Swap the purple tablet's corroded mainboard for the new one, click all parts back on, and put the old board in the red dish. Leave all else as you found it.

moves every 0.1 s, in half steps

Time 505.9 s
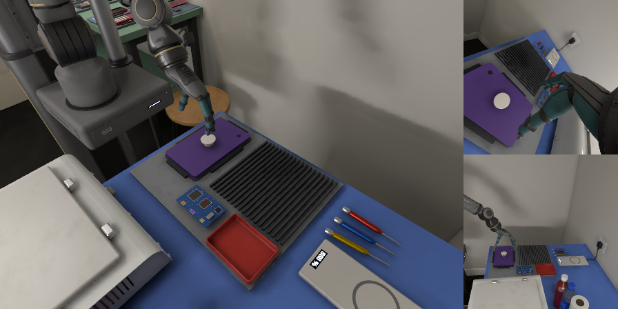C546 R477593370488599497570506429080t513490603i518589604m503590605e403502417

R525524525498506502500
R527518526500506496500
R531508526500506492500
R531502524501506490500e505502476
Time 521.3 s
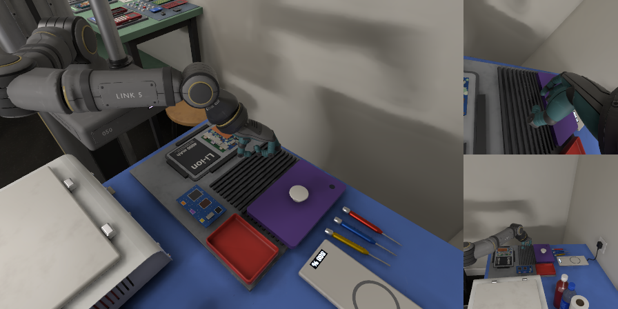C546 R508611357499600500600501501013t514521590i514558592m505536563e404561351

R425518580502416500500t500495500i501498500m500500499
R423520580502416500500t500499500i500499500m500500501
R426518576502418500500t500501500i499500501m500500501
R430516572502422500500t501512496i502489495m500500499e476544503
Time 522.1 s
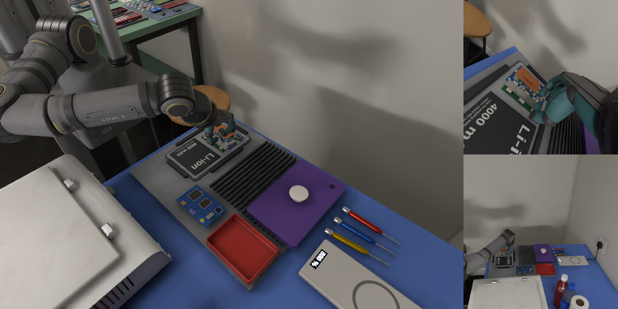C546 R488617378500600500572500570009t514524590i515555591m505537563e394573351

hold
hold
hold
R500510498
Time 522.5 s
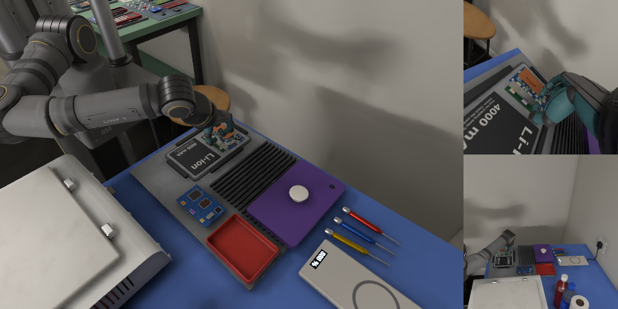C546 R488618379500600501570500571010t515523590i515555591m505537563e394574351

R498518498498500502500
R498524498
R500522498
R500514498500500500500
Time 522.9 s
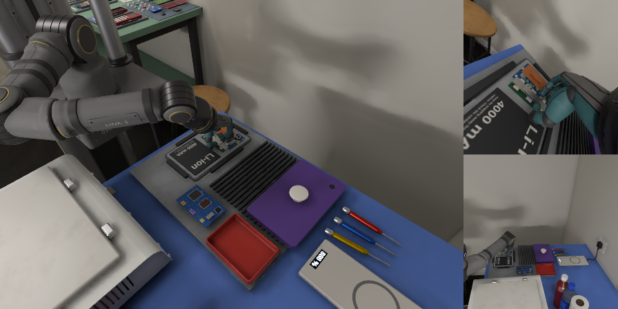C546 R488621378499600500570501571010t515523590i515555591m505537563e394575351

hold
hold
R500500500
Rt500505500i500496500
hold
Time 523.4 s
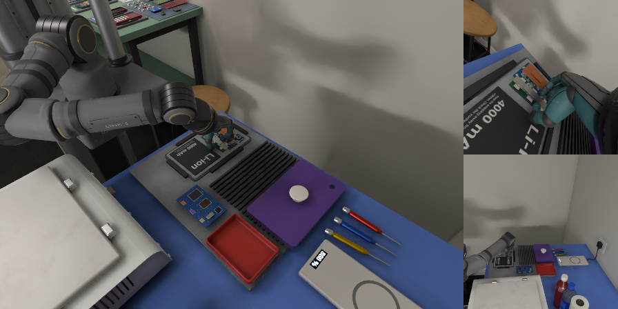C546 R488622378499600500570500571009t515524590i515555591m505537563e394575351

Ri500496500
Ri500496500
Rt500496500i501496500
Rt500496500i501496500
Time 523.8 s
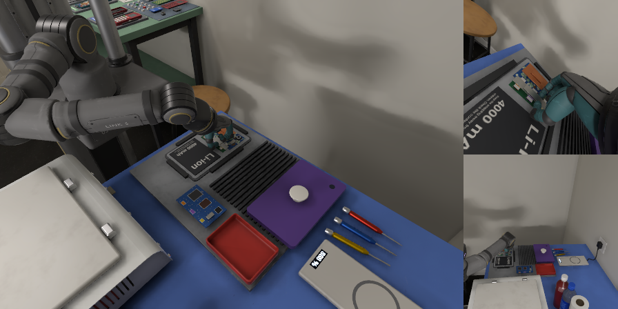C546 R488622378499600500570500571003t515527590i515551591m505537563e394575351

Rt500498500i500499500
Rt500503499i500498499m500500498
Ri500498498m500500497
Rt500504498i500497498
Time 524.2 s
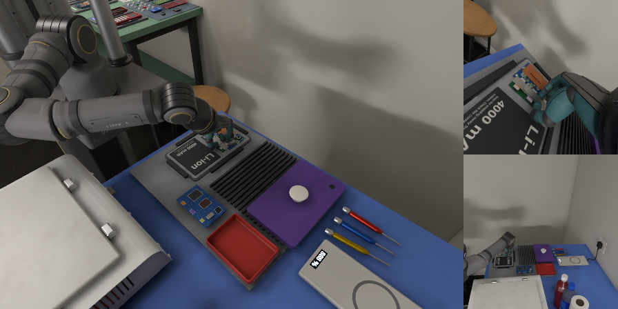C546 R488622378499600500570501571003t515527590i515550591m505537561e394575351

Rt501504499i501496498m500500497
Ri501495498m500500497
Rt501504499
Rt500502499i501496499m500500497
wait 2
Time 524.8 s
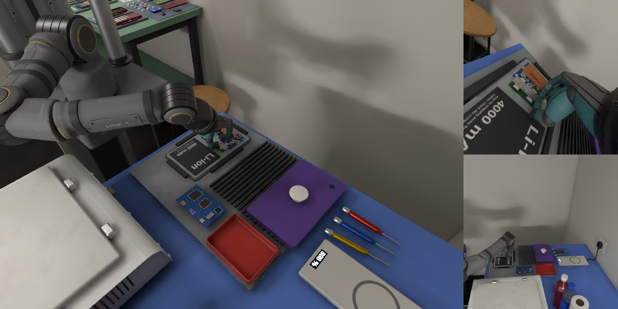C546 R488622378499600500570500571003t515528590i516549591m505537556e394575351

R498484498t500503499
R498472498
R498470500
Rt500504498i500495498m500500501
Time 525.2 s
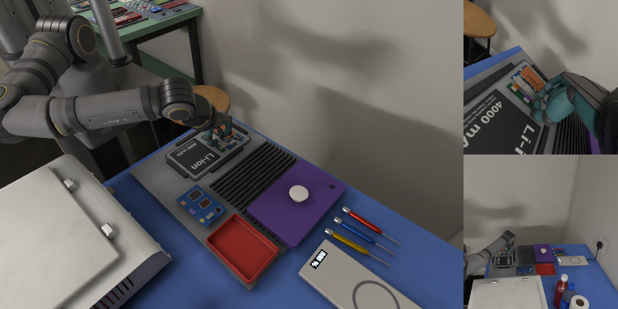C546 R488618378500600500570500571002t515528590i516549592m505537556e394573351

hold
hold
Rt500505498i501495497m500501499
Ri501495497
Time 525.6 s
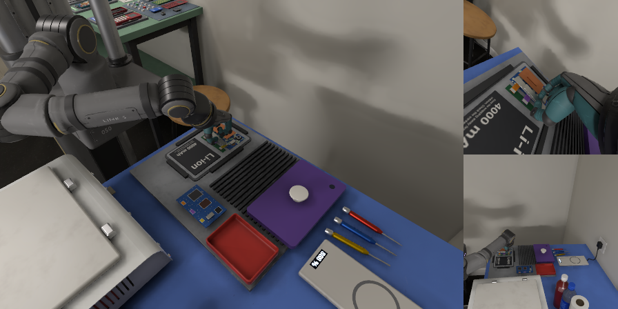C546 R488618378499600500570501571001t515529590i515547592m505537556e394573351

R508496498t500506498i501494497m500501498
R522492495m500500498
R547490491500498500500m500500498e548500499
R577492484500496500500e578502502
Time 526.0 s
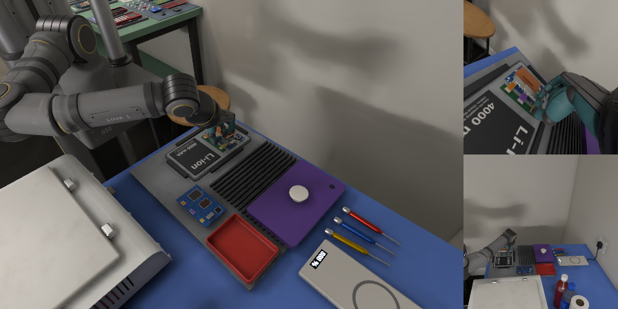C546 R491617378499600500570501572000t515530590i515548592m505537554e397573351

R601496482e602506510
R615498480500496498500
R619500481500496498500
R617500480500496498500
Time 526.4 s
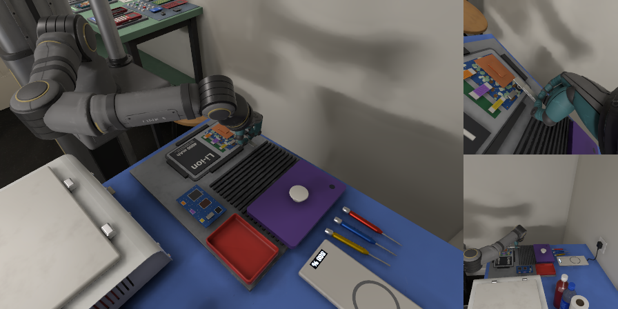C546 R508616375499600500568500573000t515530590i515548592m505538553e415573353

R603506482500496498500
R577516486
R549524491
R524526495
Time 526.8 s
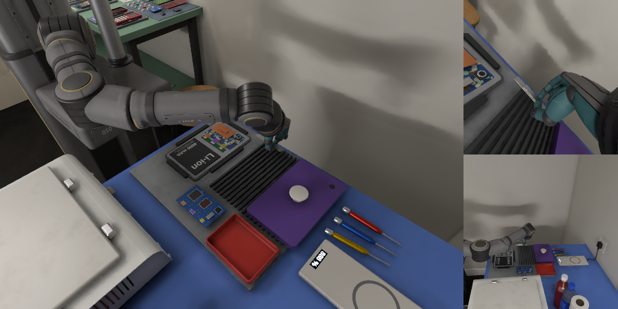C546 R522619372500600501567500575000t515529590i515547591m505537553e430573360

R510520497t500503499i500497499
R502512498t500500499i500499500
Rt500499500i500501500
Rt500498500i500502500
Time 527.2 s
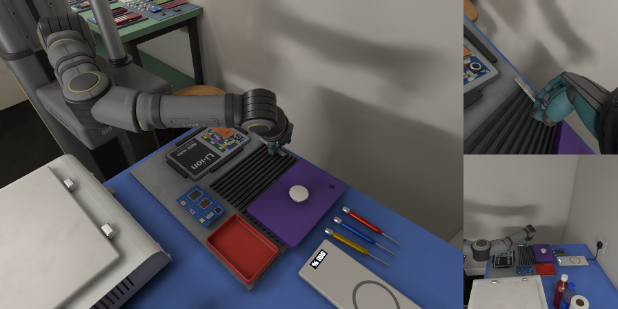C546 R524621372500600501567500575001t515529591i516547591m505537553e431574360

Rt500497500i500504500
Rt500497500i499504500
Rt500495500i499507500m500499503
Rm500500505
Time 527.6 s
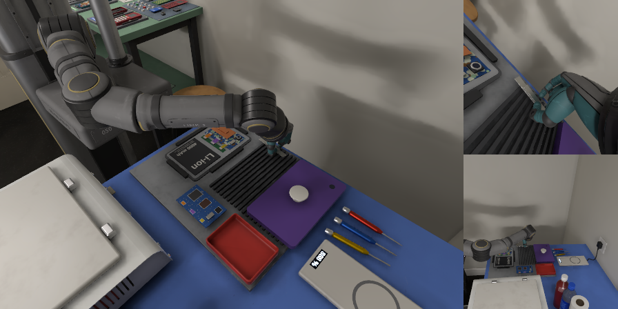C546 R524621372500600500567500575006t515526590i515551591m505537554e431574360

Rt500496500m500500505
Rm500500505
Rm500500504
Rm500500504
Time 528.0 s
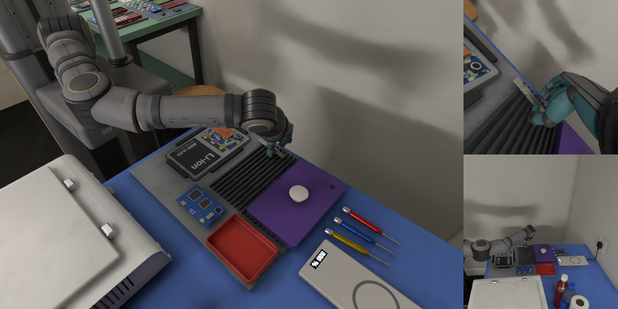C546 R524621372500600500567500575011t515522591i514555591m505537560e431574360

hold
hold
R496480502500502500500t500501500
R490466503500510500500t500503499i500497499e481488487
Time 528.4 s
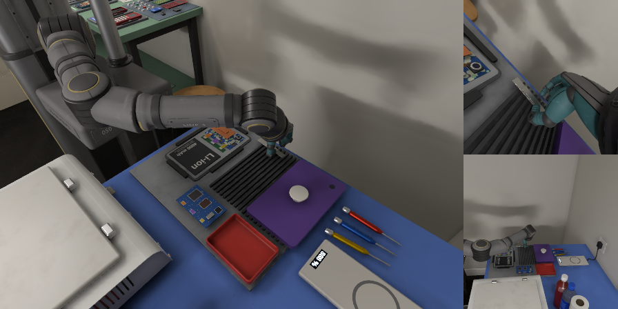C546 R524621372500600500567500574012t515522591i515555592m505537562e431573360

R472464506498530498500t500505498i501495498m500500497e444484469
R451478513498552498500t500504499e408482459
R433488518500568496500t500501500i500501501m500500501
R425494524502574494500t500499501m500500502
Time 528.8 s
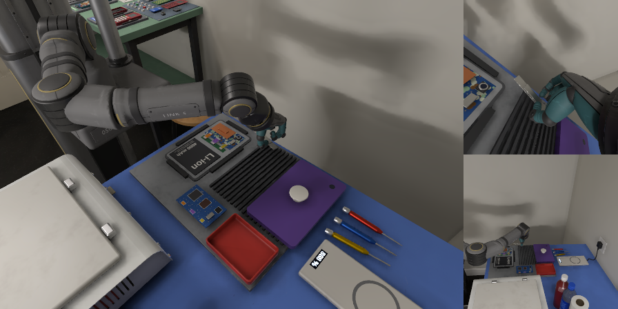C546 R518616373501600499583500556006t515526589i515551590m505537560e419570354

R422498528502576494500t500498501e395440476
R422500530502578494500t500498501m500500501e407438487
R422502530502578494500e422444496
R422500528502578494500e438456501
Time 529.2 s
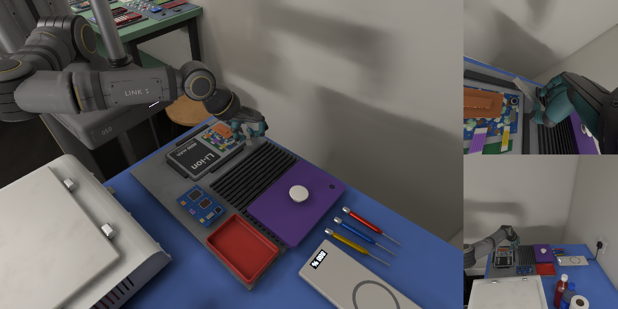C546 R505616377504600497599497515009t514524591i515554592m505537562e403560351

R424500528502578494500e452472501
R424500526502580494500e470490502
R427498524502582494500e486498501
R429496524500580494500e504502500
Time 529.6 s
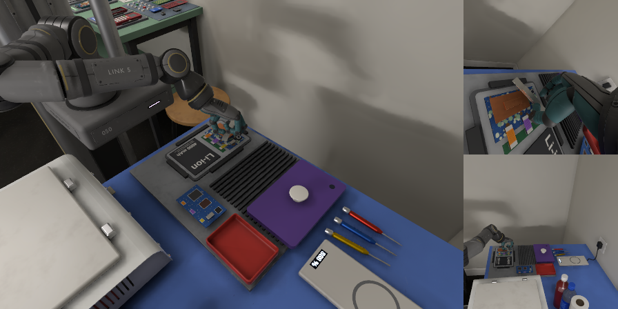C546 R492617382505600496596494471009t514523591i515554592m505537562e396557352

R431496522500576494500e514502499
R437498521500568494500e524504499
R453506513500552496500
R469514508500534498500
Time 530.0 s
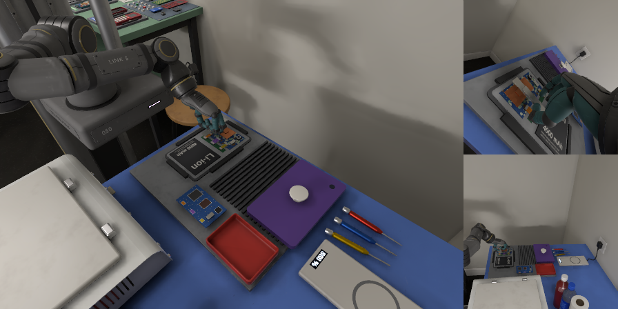C546 R482616385507600494577491437009t514523591i515554592m505537562e398558351

R484514505500518500500
hold
hold
hold
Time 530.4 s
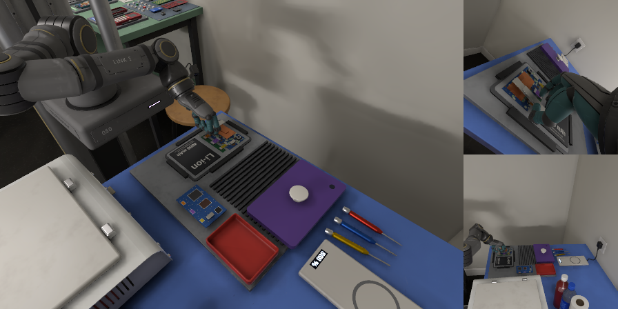C546 R480618386507600494572491431009t514523591i515554592m505537562e400559351

hold
R502508498t500501500
R502518500500502502500
R502522500
R502520500
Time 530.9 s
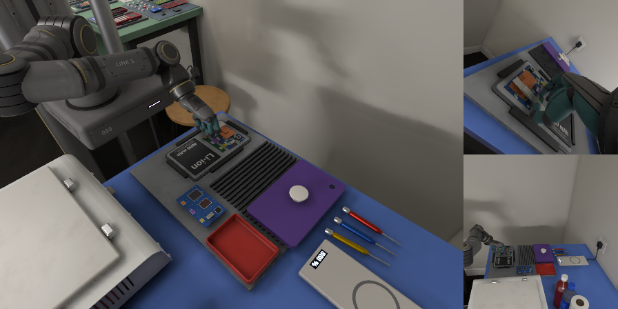C546 R480620386506600493571491430009t515524591i515554592m505537562e402559351

hold
R500506498
hold
Rt500502500i500497500
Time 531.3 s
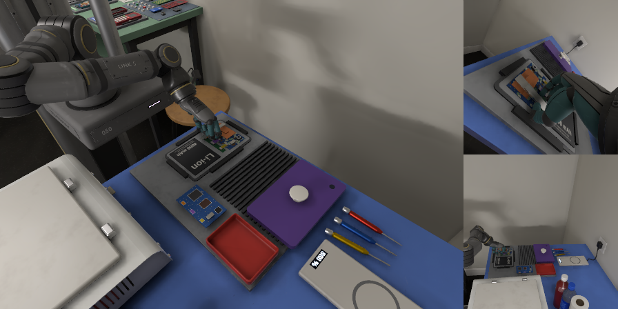C546 R480622386506600493571491430008t515524590i515554592m505537562e402560351

Rt500504500i500495500
hold
Rt500501500i501495500
Rt500498500i500499500
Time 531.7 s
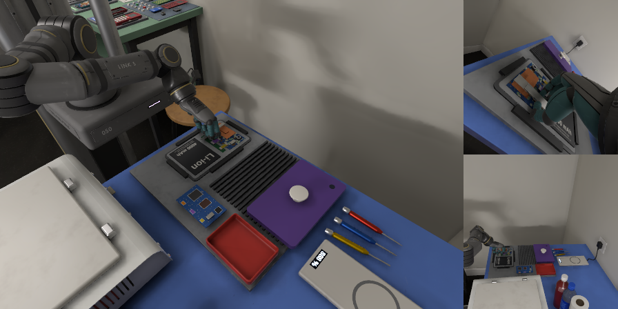C546 R480622386506600493571491430003t514527590i515550592m505537562e402560351

Rt500500499i500498498m500500499
Rt500502499i500498498m500500497
Rt501504499i501496498
R500500500t501503499m500500497
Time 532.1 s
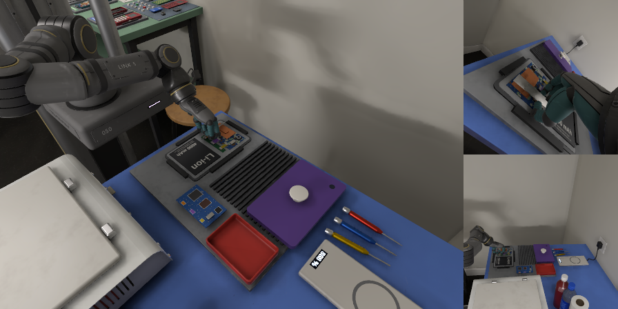C546 R480622386506600493571491430002t514528589i516547590m506537560e402560351

Rm500500497
Rt500503499i500497499
Rm500500497
Rt500504499
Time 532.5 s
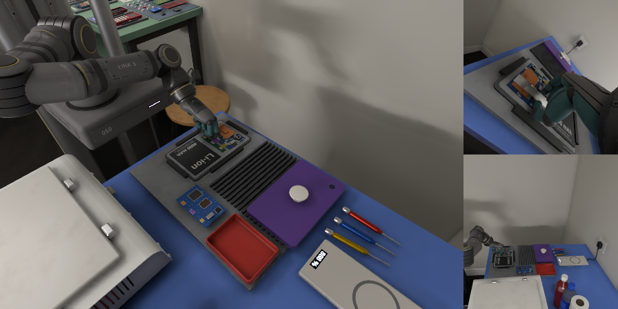C546 R480622386506600493571491430001t515528589i516547591m506537557e402560351

Rm500500497
Ri501496499
R500490498m500500498
R500470500
R500460498
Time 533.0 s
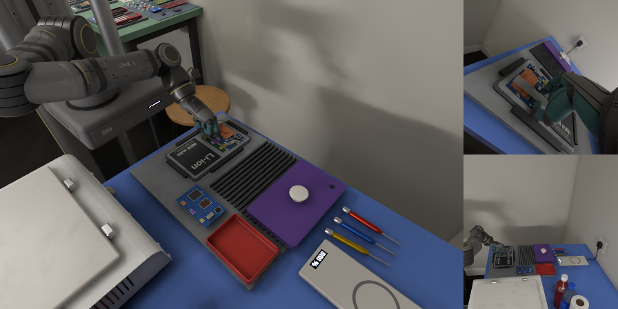C546 R480621386506600493571491430000t515529590i516546591m506537554e402559351

R498466496
R497482486
R492494469
R483502447e438502501
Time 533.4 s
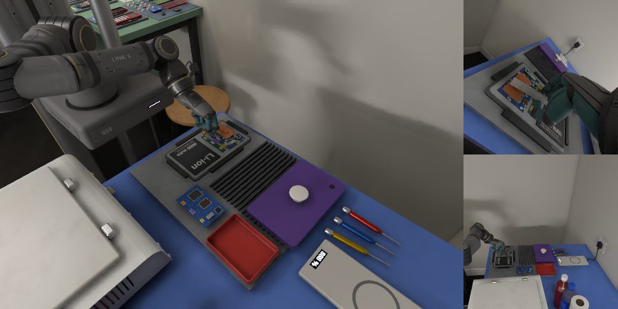C546 R479616384506600493571491430000t515529590i516546591m506537554e399557352

R474508424e416504505
R469510408
R467512400
R469510406
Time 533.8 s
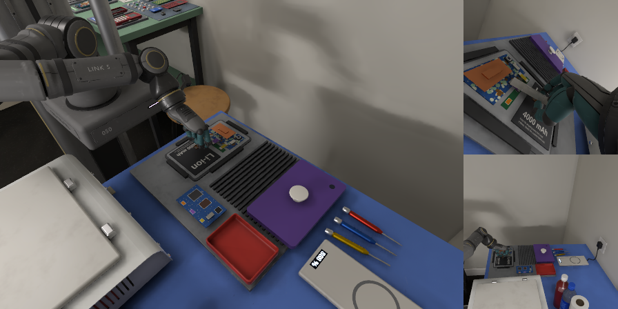C546 R475618371506600494571491430000t515529590i516546591m506537554e384557353

R474510420
R481510443
R490514465
R495512482
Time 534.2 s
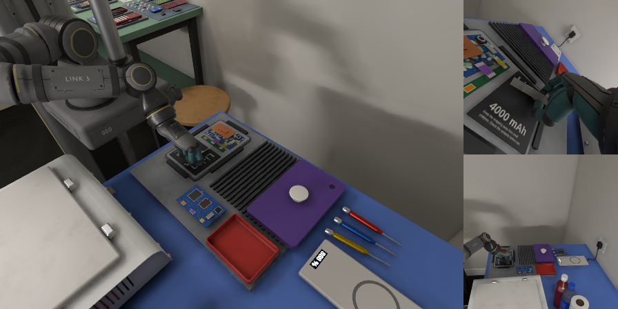C546 R471620360506600494571491430000t515529590i516546591m506537554e376557355

hold
R500504498
hold
Rt501504499i501495497
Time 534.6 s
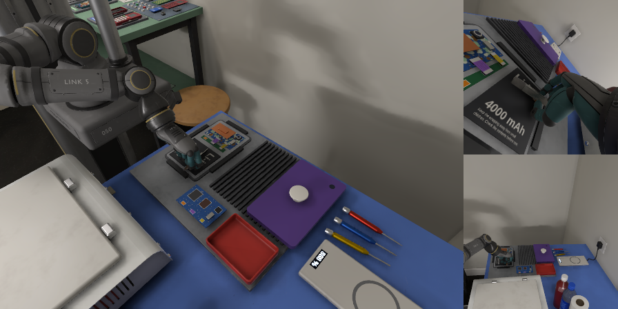C546 R471621359506600493571491430000t515529590i516546592m506537554e375557356

hold
hold
hold
Rt500502500i500497499
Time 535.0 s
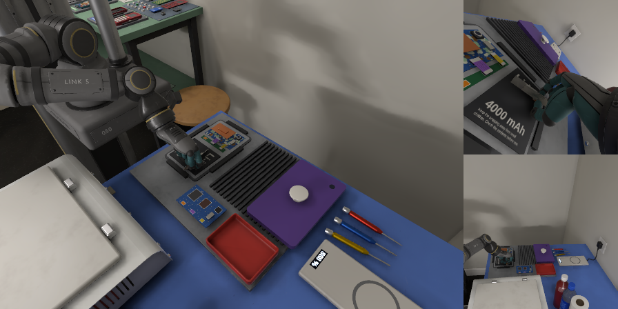C546 R471621359506600493571491430000t515529590i517546592m506537554e375557356

Rt500501500i500499500
Rt500499500i500501500
Rt500498500i500502500
Rt500497500i500503500
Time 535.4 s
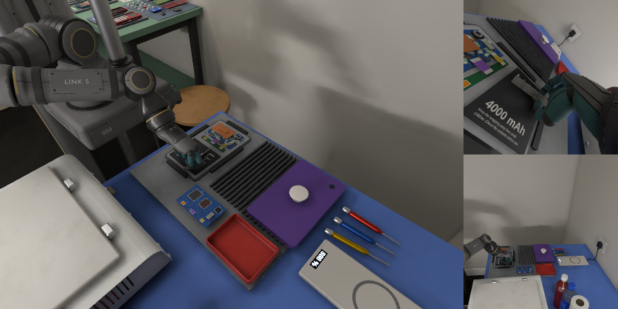C546 R471621359506600493571491430001t515528590i517547592m506537554e375557356

Rt500496500i500504500
Rt500495500i499507500m500500504
Rt500498500m500500505
Ri498504500m500500505
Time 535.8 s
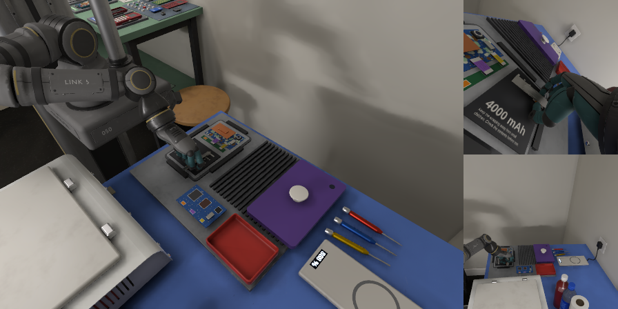C546 R471621359506600493571491430008t515524590i516553592m506537557e375557356

Rm500500505
R502492502t500499501i499502500
R506476508m500500503
R520468529t500499500
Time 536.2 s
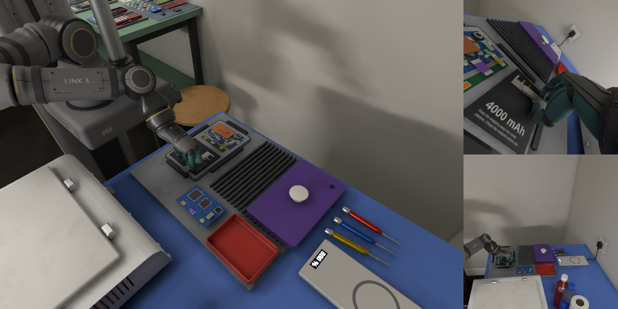C546 R471620360506600493571491430010t515524591i515556592m506537561e376557356

R541474562e565500480
R559486589
R567494602
R561502591
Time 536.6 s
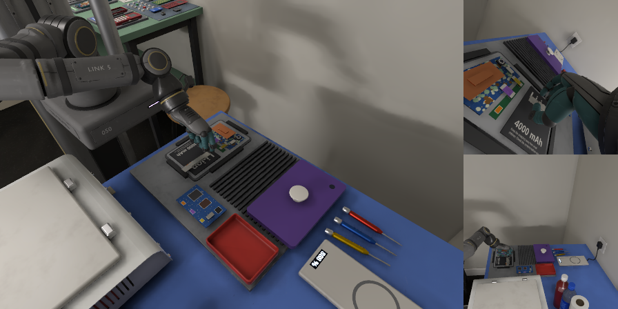C546 R479617372506600493571491430010t515523590i515556592m506537562e390557352

R542510568
R526516541
hold
hold
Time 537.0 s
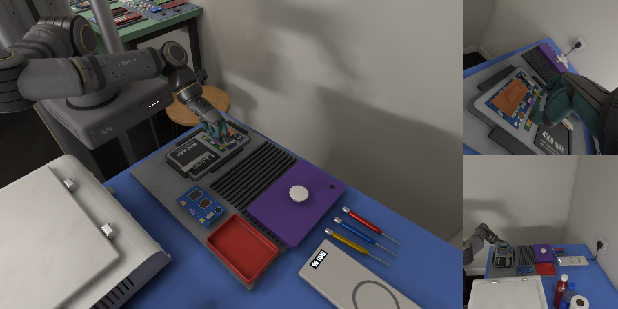C546 R485618381506600493571491430010t515523590i515556592m506537562e402558352

hold
hold
R500506498500500498500
R500514500
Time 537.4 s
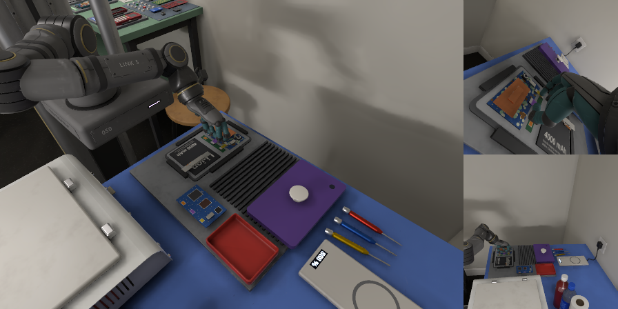C546 R485619381506600493571491430010t515523590i515556592m506537562e402558352

R500518500502500498500
R500518500
R498512498
Re498510500
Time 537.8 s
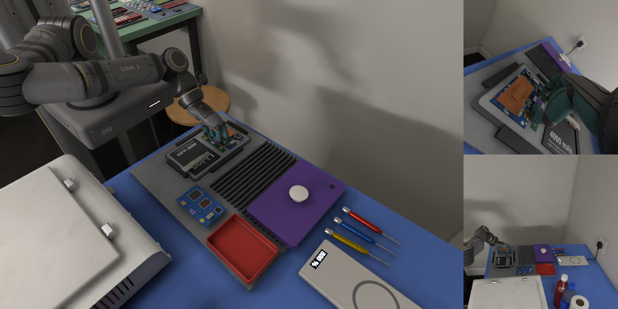C546 R485622381507600494571491430010t515523590i515556592m506537562e403559351

hold
hold
hold
Rt500502501i500497500
Rt500504501i501495500
